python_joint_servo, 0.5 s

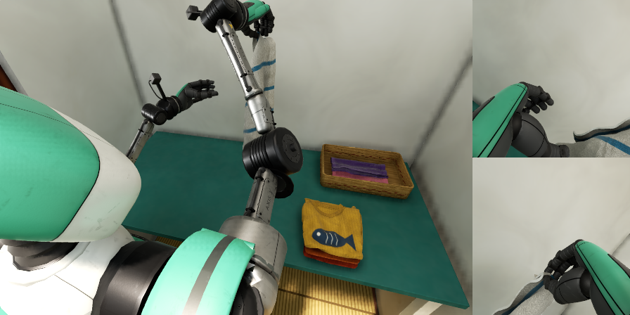R joints 92 2 -39 64 1 -82 39, 677 -67 1494, 63 -14 -77, 75 -16 64, 0, tips 17 46 121, 21 62 126, 4 57 125, -12 53 122, -27 56 109. L joints 37 13 -15 102 22 -42 93, 643 81 1326, 53 -85 0, -85 -53 -1, 70, tips 15 -4 124, 21 -89 125, 4 -89 125, -13 -89 122, -28 -92 108. Torso joints 396. Base. Camera -69 -281 1651, 73 29 -62, 34 -94 -4
right.servo_j([1.608, 0.032, -0.676, 1.126, 0.021, -1.435, 0.686])
right.gripper.move(0.000)
right.move_thumb(0.017, 0.046, 0.121)
right.move_index(0.021, 0.062, 0.126)
right.move_middle(0.004, 0.057, 0.125)
right.move_ring(-0.012, 0.053, 0.122)
right.move_little(-0.027, 0.056, 0.109)
left.servo_j([0.652, 0.225, -0.262, 1.772, 0.392, -0.740, 1.615])
left.gripper.move(0.070)
left.move_thumb(0.015, -0.004, 0.124)
left.move_index(0.021, -0.089, 0.125)
left.move_middle(0.004, -0.089, 0.125)
left.move_ring(-0.013, -0.089, 0.122)
left.move_little(-0.028, -0.092, 0.108)
torso.move(0.396)
base.move(0.000, 0.000, 0.000)

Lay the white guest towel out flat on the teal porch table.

right.servo_j([1.605, 0.037, -0.673, 1.130, 0.023, -1.434, 0.684])
right.move_thumb(0.018, 0.064, 0.112)
right.move_index(0.021, 0.044, 0.120)
right.move_middle(0.004, 0.051, 0.122)
left.servo_j([0.654, 0.221, -0.264, 1.770, 0.386, -0.741, 1.616])
left.move_little(-0.027, -0.092, 0.108)
base.move(-0.024, 0.067, 0.031)
